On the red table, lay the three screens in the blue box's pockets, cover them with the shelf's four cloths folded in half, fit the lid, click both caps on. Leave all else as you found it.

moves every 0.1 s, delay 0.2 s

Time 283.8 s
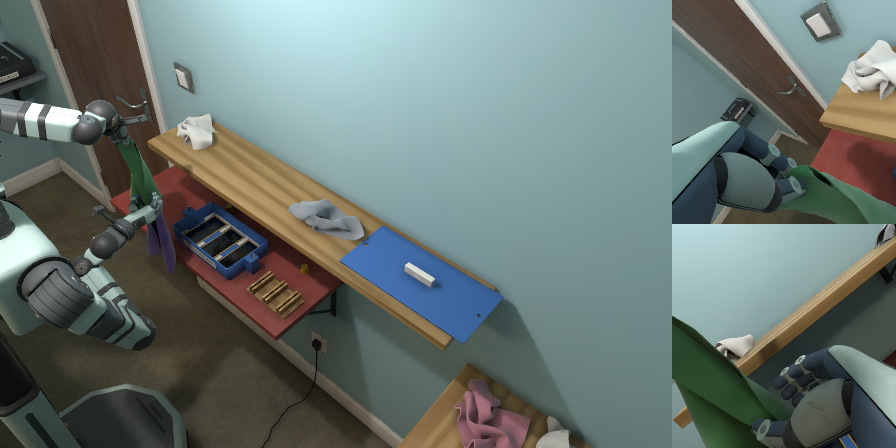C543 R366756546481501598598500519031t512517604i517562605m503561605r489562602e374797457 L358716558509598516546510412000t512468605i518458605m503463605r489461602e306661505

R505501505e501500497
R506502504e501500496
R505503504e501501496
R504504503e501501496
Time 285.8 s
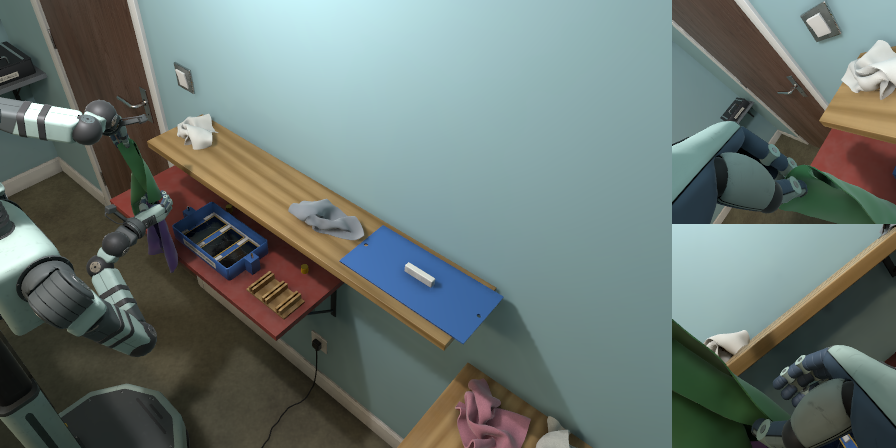C543 R371760551481501598598500519031t512517604i517562605m503561605r489562602e375798453 L357716558509598516546510412000t512468605i518458605m503463605r489461602e306661505

hold
hold
hold
hold
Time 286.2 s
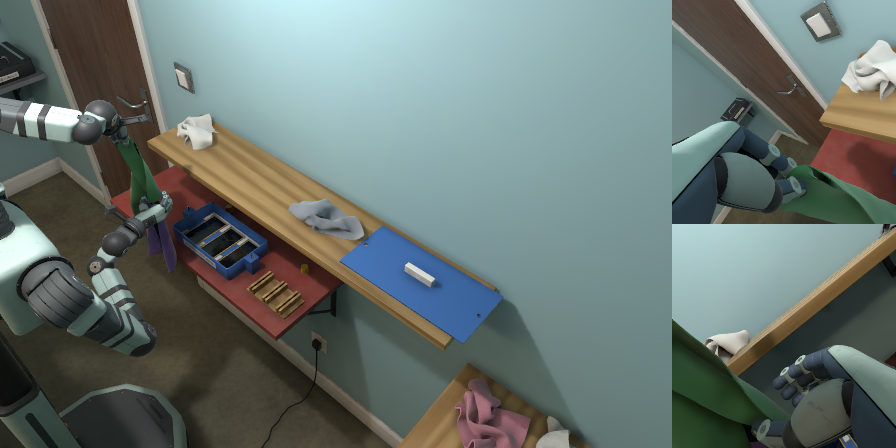C543 R371760551481501598598500519031t512517604i517562605m503561605r489562602e375798453 L357716558509598516546510412000t512468605i518458605m503463605r489461602e306661505

hold
R498500499t500503500i500498500m500497500r500496500
Rt500505500i500496500m500495500r500494500
R498501498i500496500
R498501498t500504500i500496500m500495500r500494500
R498501498t500504500i500496500m500495500r500494500
R498501499i500496500m500495500r500494500
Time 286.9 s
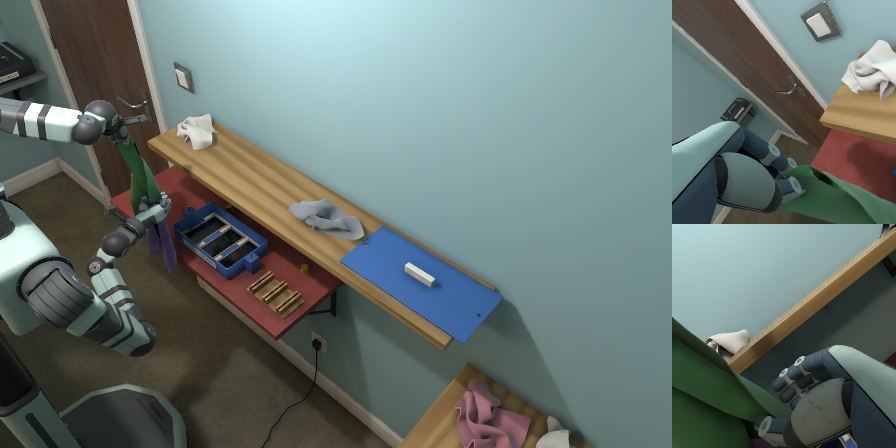C543 R370760551481501598598500519024t512521604i517558605m503557605r489557602e375799452 L357716558509598516546510412000t512468605i518458605m503463605r489461602e306661505

Rt500504500i500496500m500495500r500494500
Rt500504500i500496500m500495500r500494500
Rt500504500i500496500m500495500r500494500
Rt500504500i500496500m500495500r500494500
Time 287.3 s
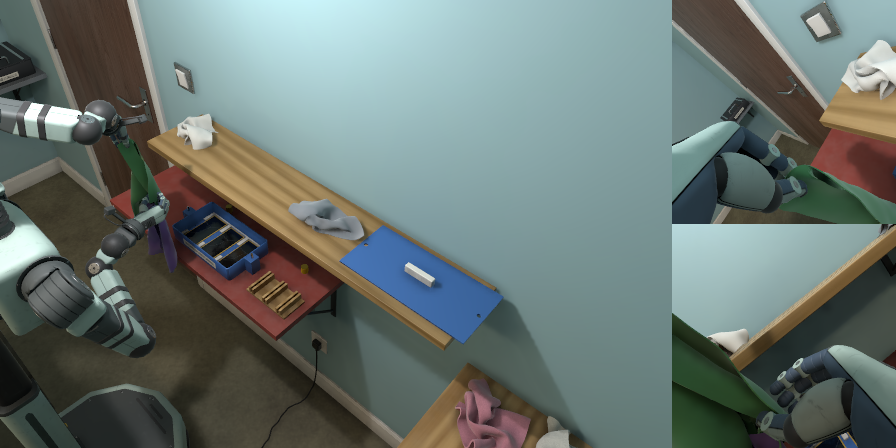C543 R370761551481501598598500519015t513525604i517554605m503551605r489550603e375799452 L357716558509598516546510412000t512468605i518458605m503463605r489461602e306661505

Rt500504500i500496500m500495500r500494500
Rt500504500i500495500m500495500r500494499
Rt500505500i500495500m500495500r500495499
Rt500505500i500495500m500495500
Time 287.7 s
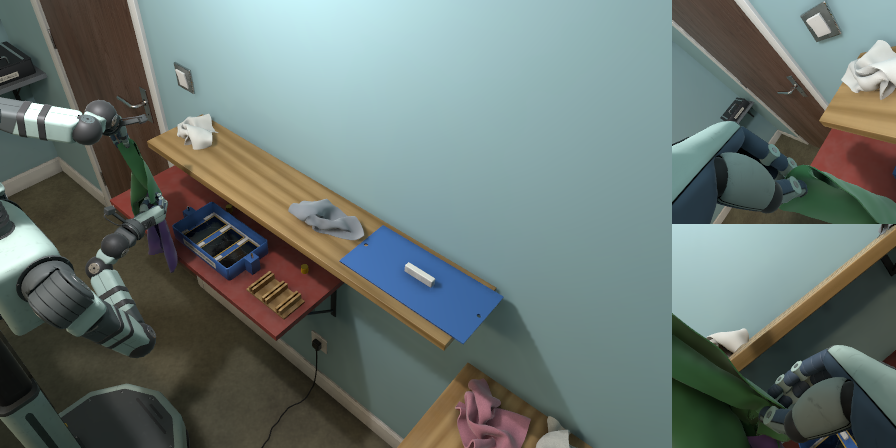C543 R370761551481501598598500519005t513530604i517549605m503545605r489543603e375799452 L357716558509598516546510412000t512468605i518458605m503463605r489461602e306661505

Rt500506500i500494500m500495500
Rt500508500i500493499
Rt500503499i500493498
Rt501519493i499490496m501492496
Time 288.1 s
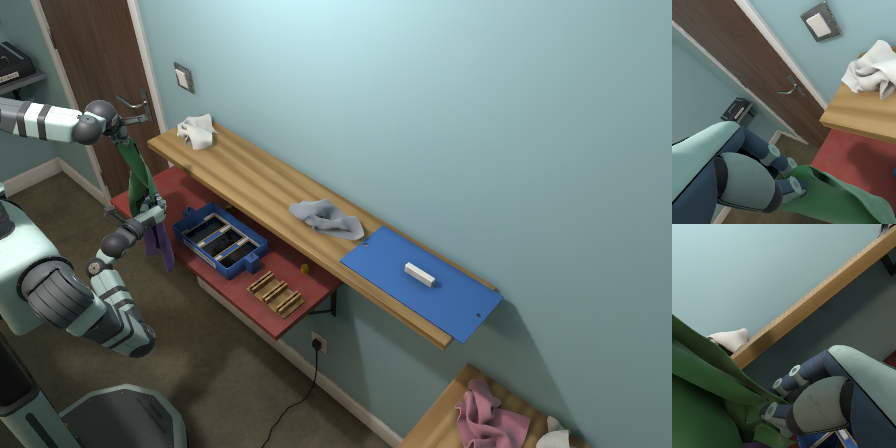C543 R370761551481501598598500519001t513530606i518546606m503542607r489538602e375799452 L357716558509598516546510412000t512468605i518458605m503463605r489461602e306661505

Rt503533486i498482492m502489493
Rt505543479i497478489m502486492
hold
R500500502500500500500m503486492
